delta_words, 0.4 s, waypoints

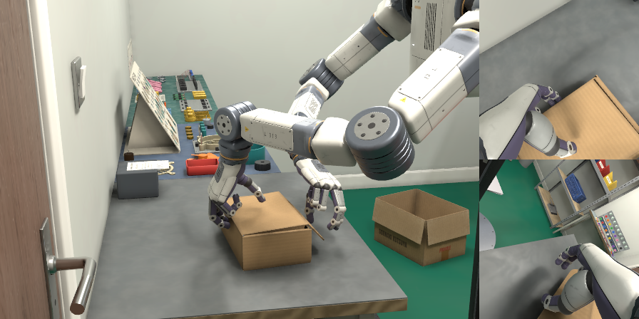R 170 537 1312, -16 95 -26, 64 -10 -76, 59, tips 21 12 124, 24 85 125, 6 85 125, -10 41 66, -21 39 60. L -3 494 1282, 51 81 29, 83 -55 8, 78, tips 15 -2 125, 24 -95 125, 6 -95 125, -10 -40 66, -21 -39 60. Base. Camera 582, -1 28 96, 100 2 0

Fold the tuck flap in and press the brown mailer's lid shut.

R left 29 up 41 near 5 tipnear 6 cw 11 tipleft 1 close 1t493502500i499498500m500498501r500500500l500500500 L left 7 up 9 away 1 tipaway 2 tipright 15 close 12t500501500i500504501m501503500r500500500l500500500 B500500500
